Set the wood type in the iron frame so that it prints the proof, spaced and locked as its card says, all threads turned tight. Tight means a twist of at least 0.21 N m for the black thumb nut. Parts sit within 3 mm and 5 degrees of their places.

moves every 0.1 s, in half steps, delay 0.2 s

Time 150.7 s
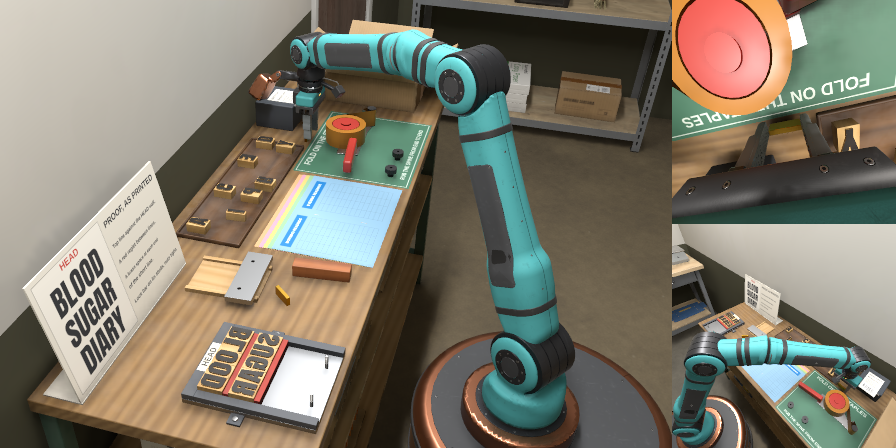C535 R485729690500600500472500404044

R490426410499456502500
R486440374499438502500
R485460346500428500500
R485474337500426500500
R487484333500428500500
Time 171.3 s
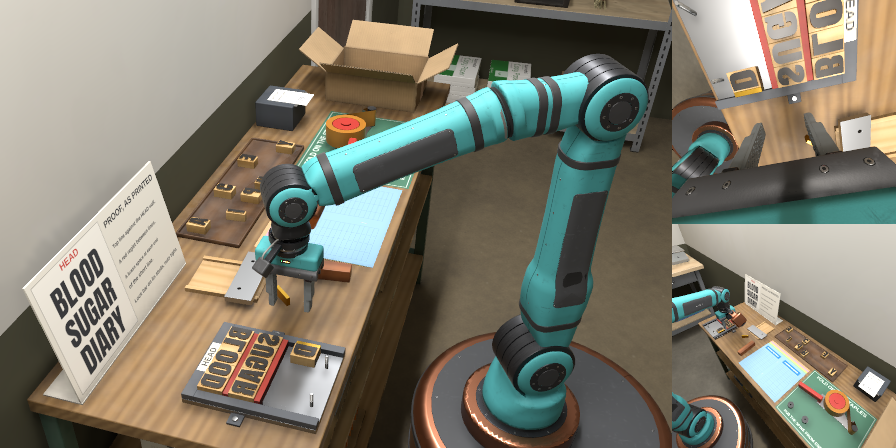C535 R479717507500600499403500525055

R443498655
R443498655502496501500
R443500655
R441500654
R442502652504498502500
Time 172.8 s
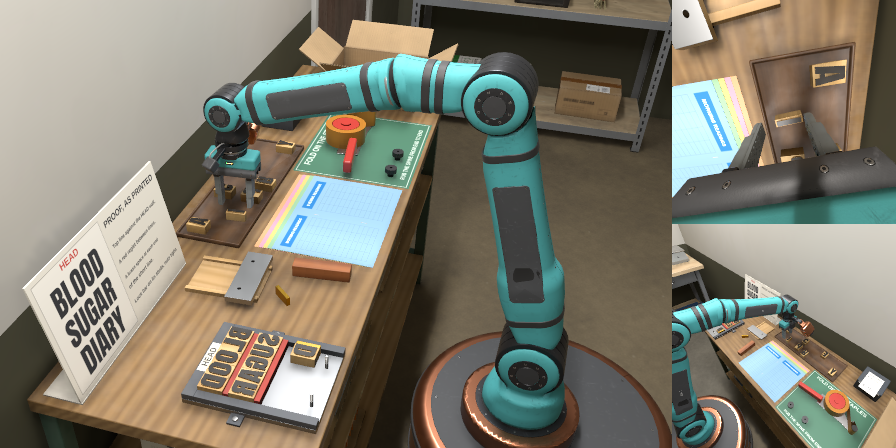C535 R446723590501600500402501519055

R501502498
hold
hold
hold
hold
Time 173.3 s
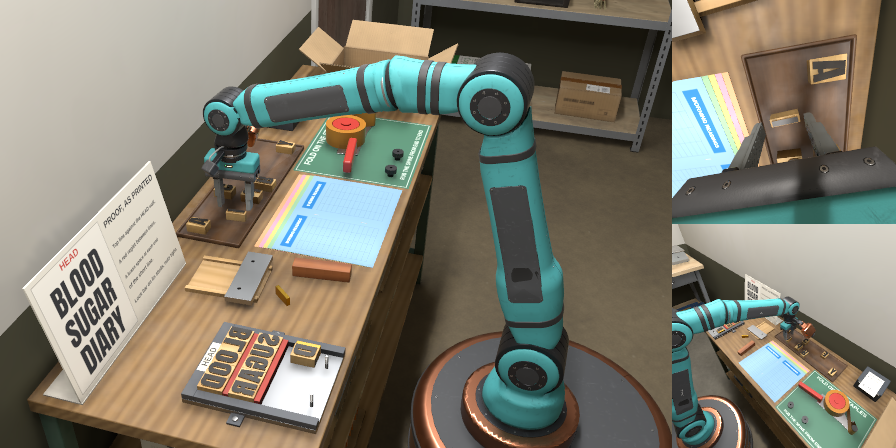C535 R445725591500600500402500519055

hold
hold
R504496497
hold
hold
R502496496
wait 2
R503504499
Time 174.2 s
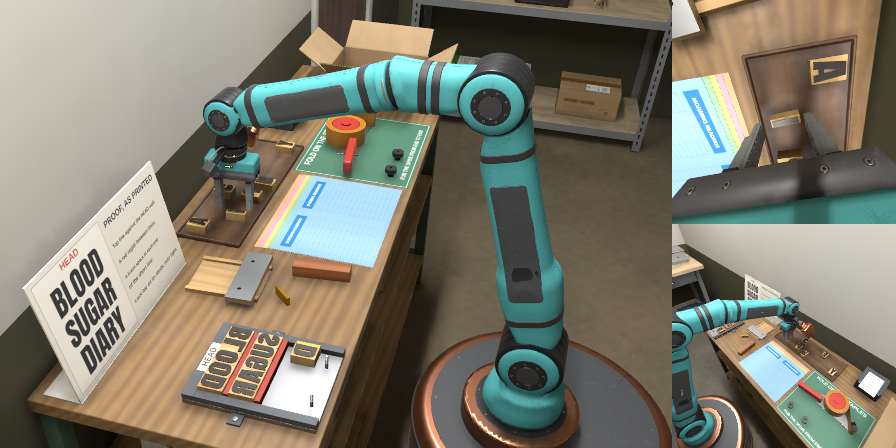C535 R446725591500600500402500519055

R502512501
R502522501
R500524500
R501518498
R501512498
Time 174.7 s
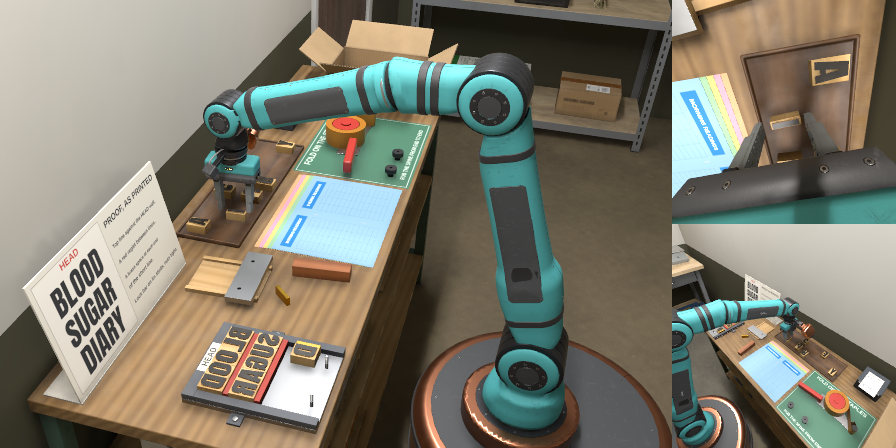C535 R446726591500600500402500519055

hold
R503502499499500502478
hold
hold
hold
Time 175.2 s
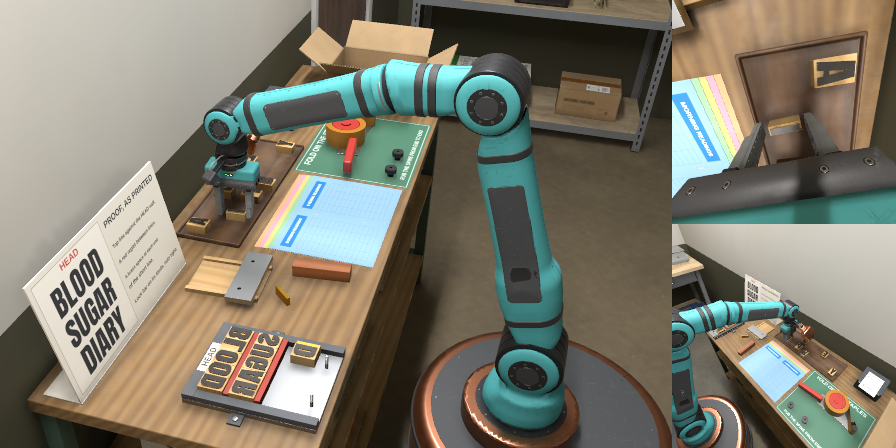C535 R445730591500600500402500519047

R501496498
R501490498
R501478498
R501462498
R503446495
R511432474
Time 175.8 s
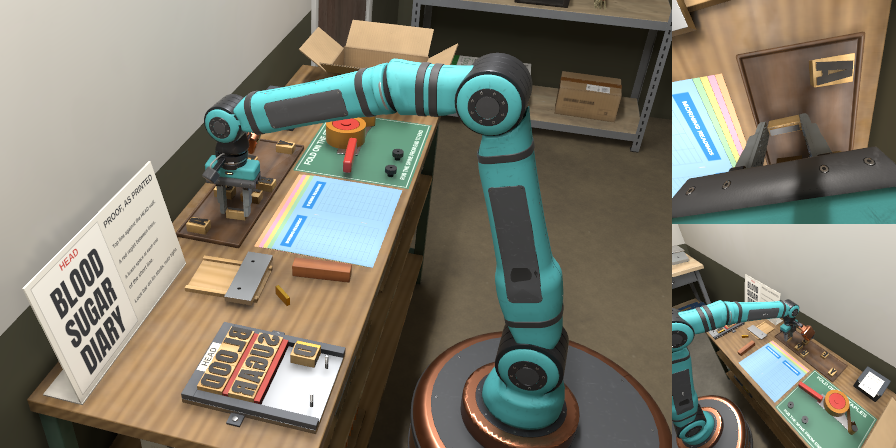C535 R445728591500600500402500519044

R520424447
R535434406
R546452371500502500500
R553472348
R558482339498504499500
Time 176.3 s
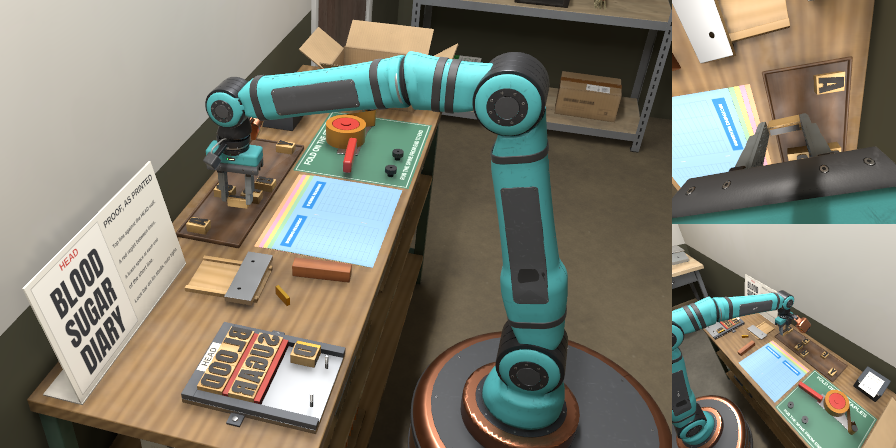C535 R449715581499600500402499520044

R558490339
R559494337498504499500
R556496338
R557496336
R556498338498502499500
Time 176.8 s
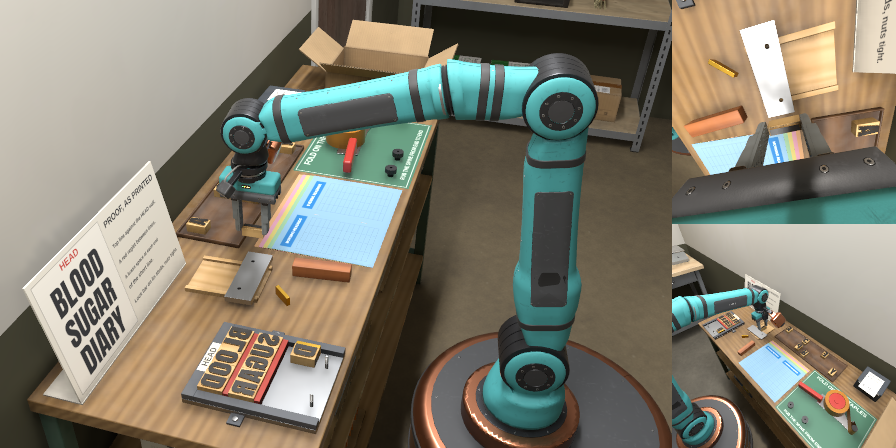C535 R462712545500600501403500522044

R559498337
R558500339498504499500
R559502337
R556504338
R558508339498502499500
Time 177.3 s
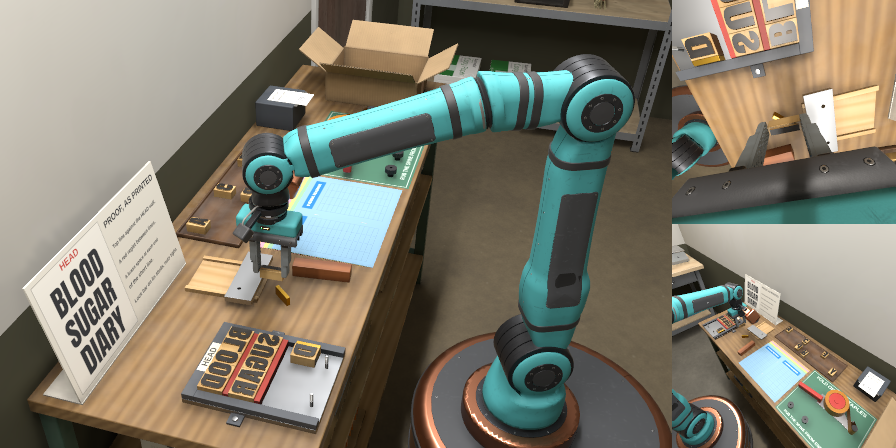C535 R474712511500600501403500525044

R554514346
R550522359498502499500
R539532389
R528538424497502501500
R517532459
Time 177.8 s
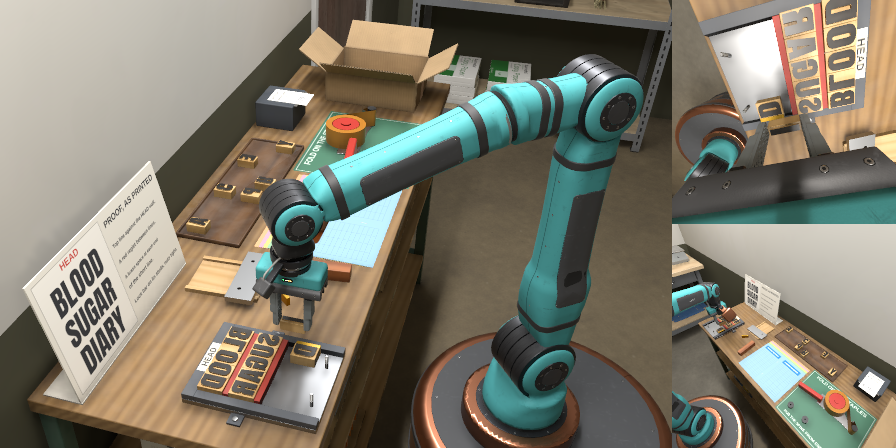C535 R484715482500600501403499526044

R508520484
R502508496498500499500
R500504500
hold
hold
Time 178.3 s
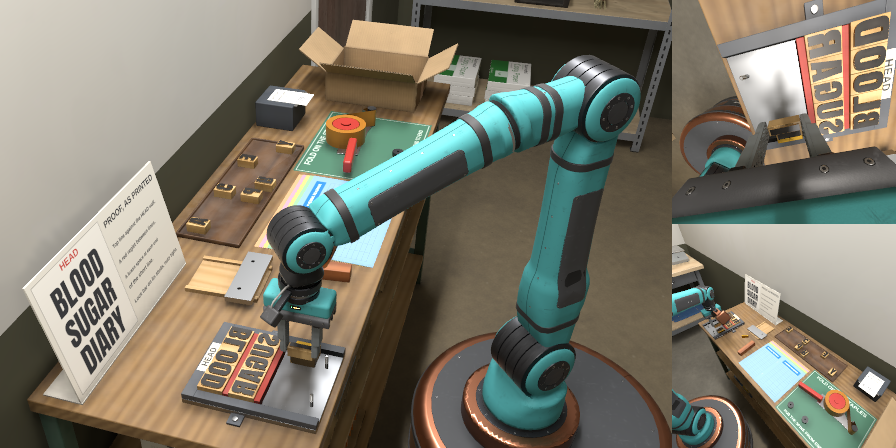C535 R487720474500600500404500526044

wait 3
R503498504
hold
hold
R501498503
hold
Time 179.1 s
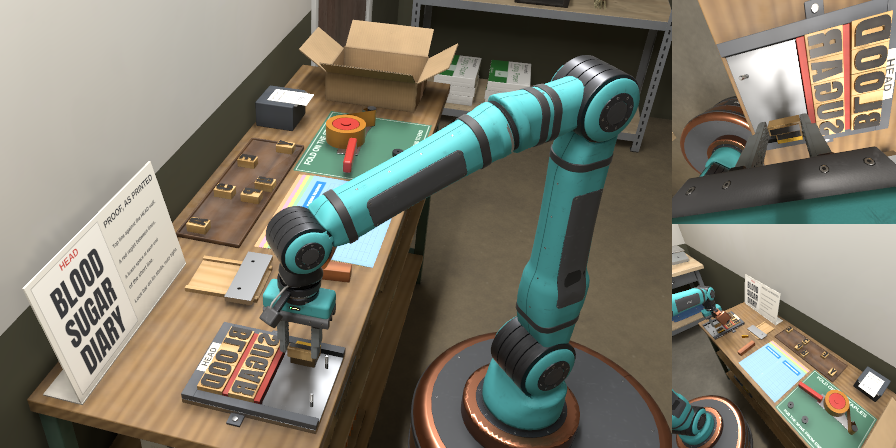C535 R487721475500600500404500526044

hold
R502502501
R502508501
R502522501
R502532501
R502534501
R502530501
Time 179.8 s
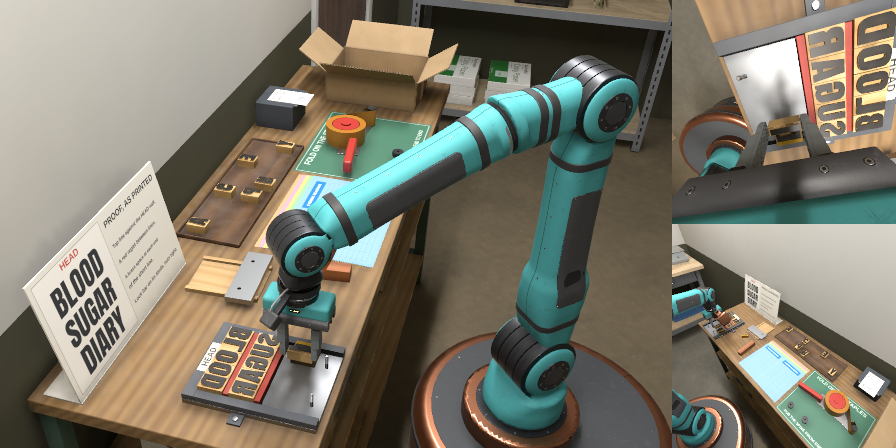C535 R487723475500600500404500526044

R503520504
R504512506
hold
hold
hold
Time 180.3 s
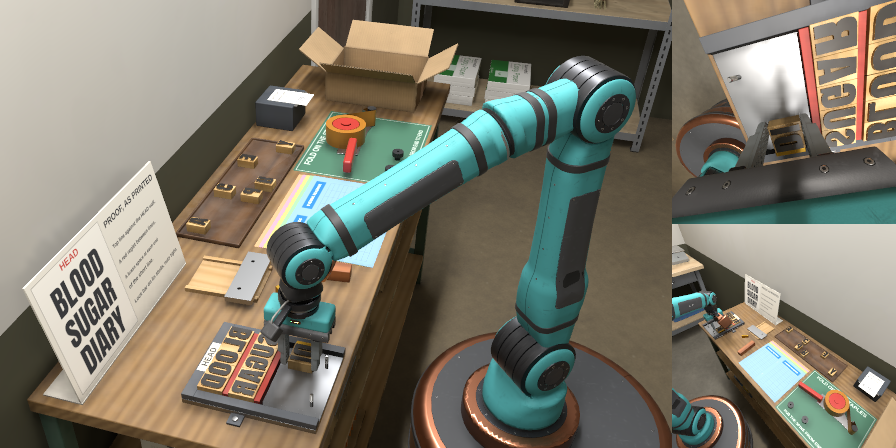C535 R487729475500600500404500526044

R503502504500500500510
R503502504500500500504
hold
hold
R502494501
R502490501
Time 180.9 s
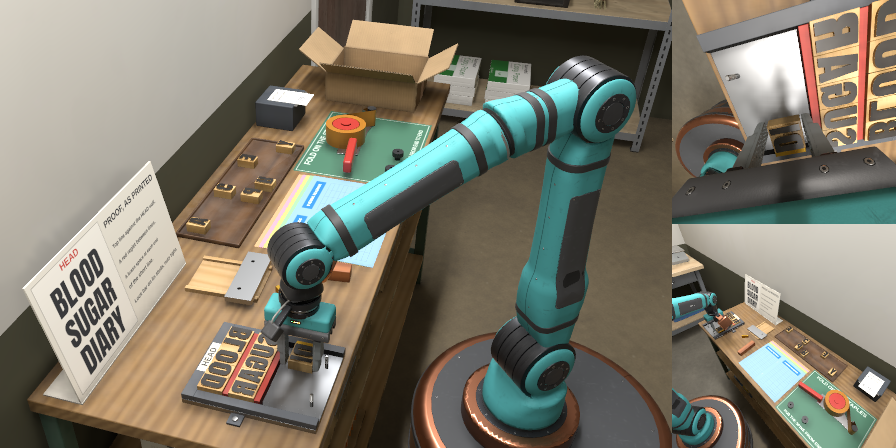C535 R487729476500600500404500527048

R502480501
R502468501
R497456514
R492448538
R481450576500500500507
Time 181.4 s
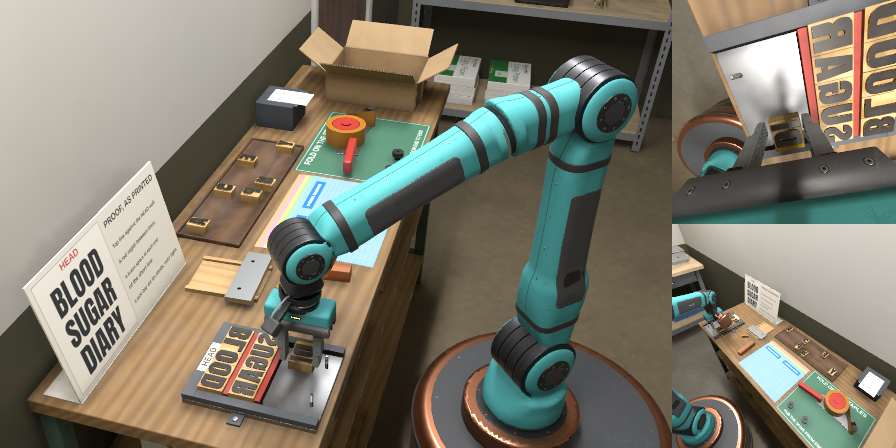C535 R487726475500600500404500527048

R472458612
R465472639
R461482655
R463488661
R466492662
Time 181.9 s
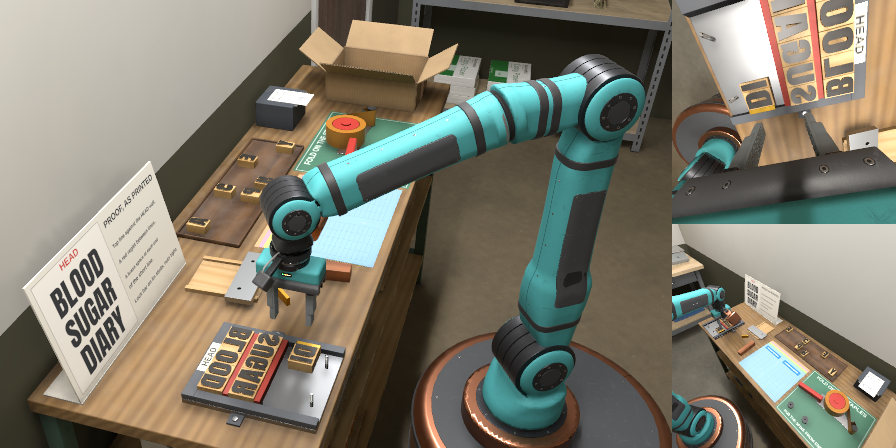C535 R482717495500600499404500526055

R466494662
R468496663
R466498662
R466500662
R458500661
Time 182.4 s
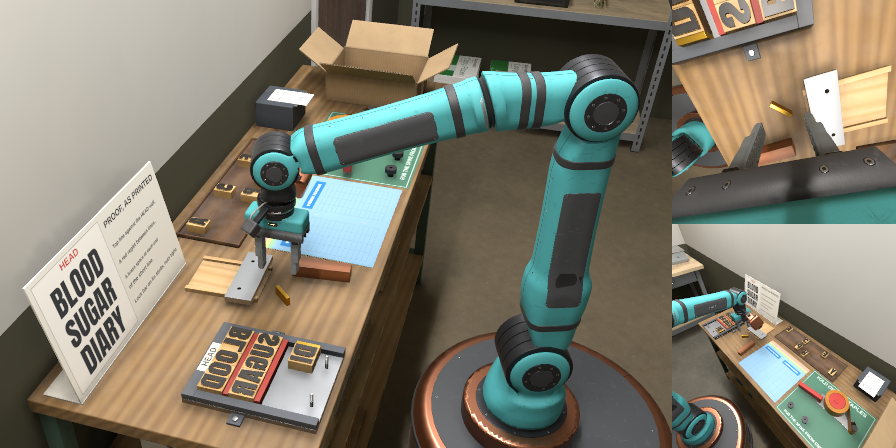C535 R474716528500600499404501526055

R446500657
R430504649
R414504638
R394506619
R376508598
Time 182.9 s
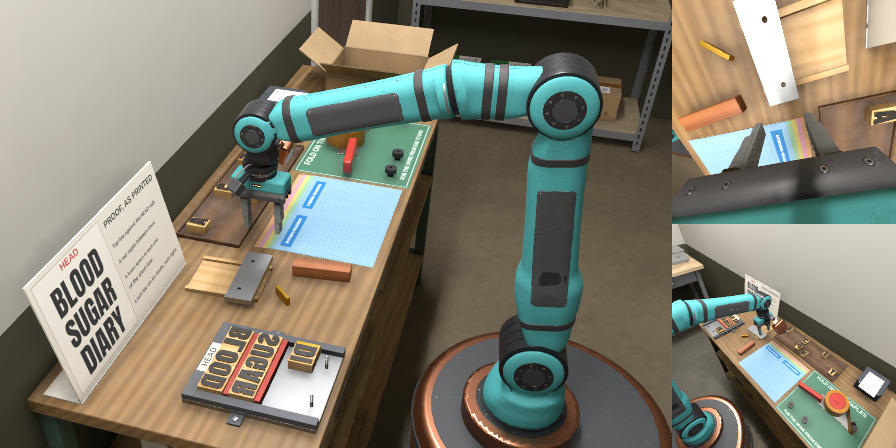C535 R462716561500600499404501526055

R365512575
R364518559
R384526542
R411532529
R446530517
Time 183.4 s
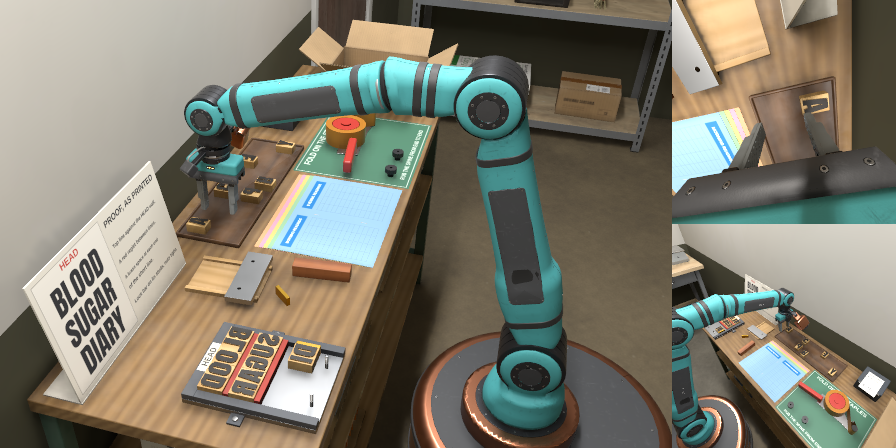C535 R436719580501600499404501526055

R474520507
R492510503
hold
R501502498
hold
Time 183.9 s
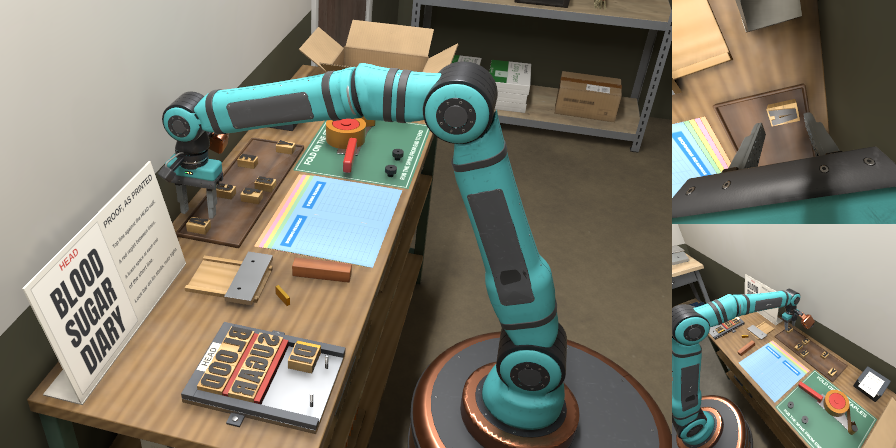C535 R426724583500600500404500526055

hold
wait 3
R502496496
hold
hold
hold
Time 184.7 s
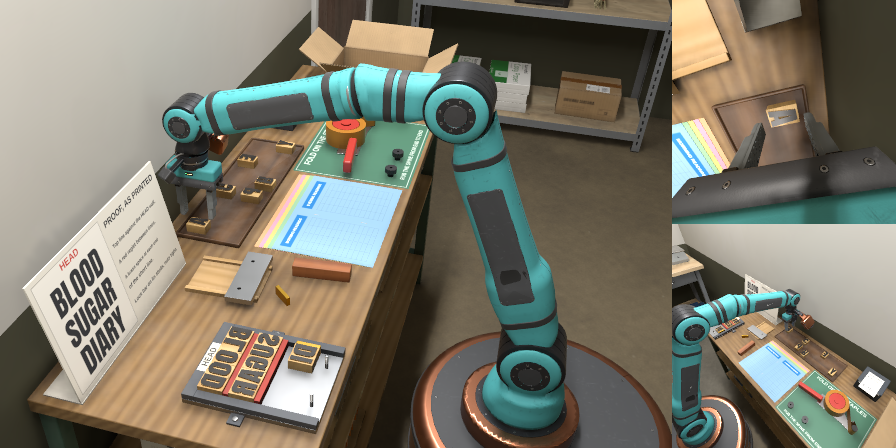C535 R426725582500600500404500527055

R502504496
R502512496
R502520496
R503522499
R503518499
R503512499
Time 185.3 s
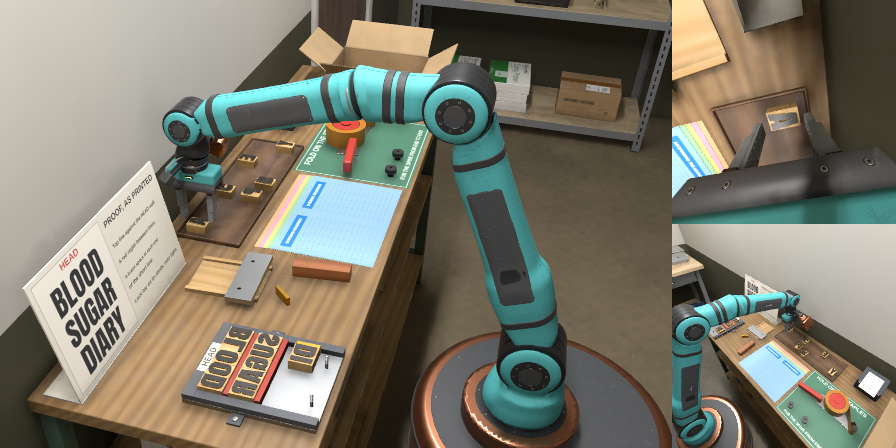C535 R426727582500600500404500527055

R501506498
R501502498500500500478
hold
hold
hold
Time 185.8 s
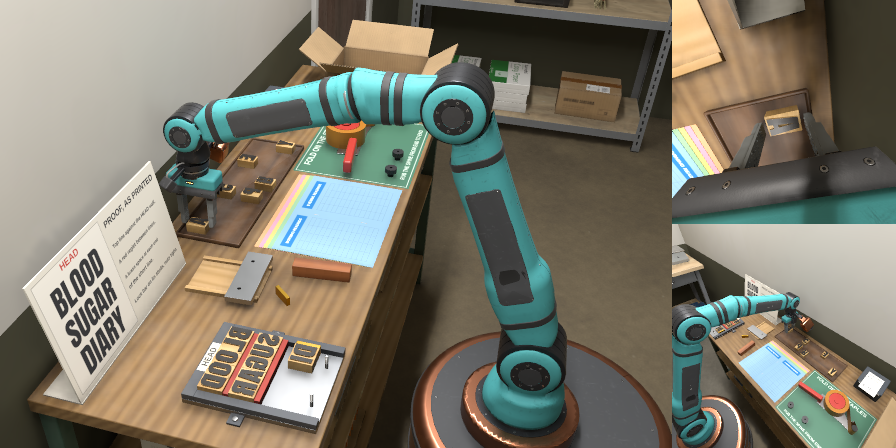C535 R426730582500600500404500527045

R503494499
R503488499
R503476499
R501460498
R505446496
R521434486
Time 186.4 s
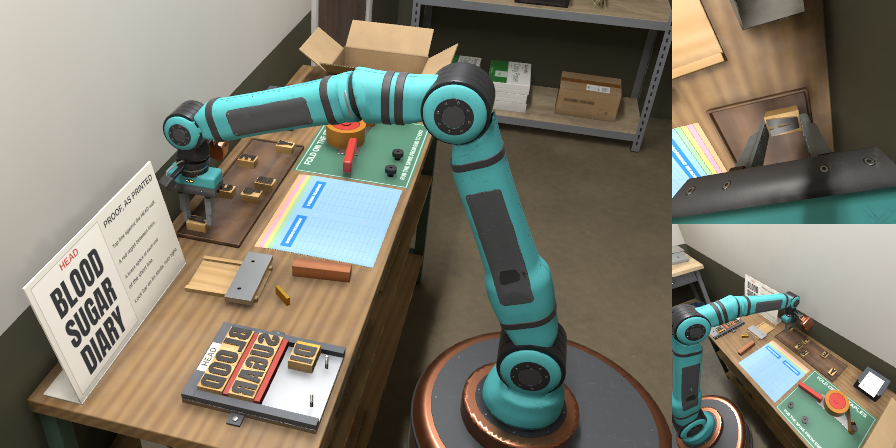C535 R426728582500600500404500527044

R545430469
R577438445
R605452423
R616470402
R614480388
